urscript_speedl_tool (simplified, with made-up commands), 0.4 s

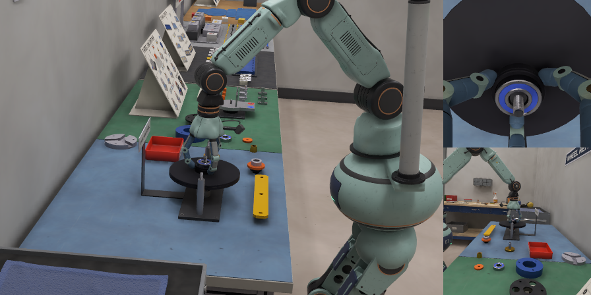R -6 687 1656, -1 100 0, -55 -1 -84, 51, tips 0 -32 146, 30 17 146, -29 16 146. Base. Camera 1648, 2 36 93, 100 -6 0

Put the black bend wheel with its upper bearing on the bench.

speedl(in_tool([0.001, 0.000, -0.120, 0.00, 0.00, 0.00]), a=5)
rq_move(191)
set_thumb([0.000, 0.000, 0.000])
set_index([0.000, 0.000, 0.000])
set_middle([0.000, 0.000, 0.000])
set_base([0.000, 0.000, 0.000])
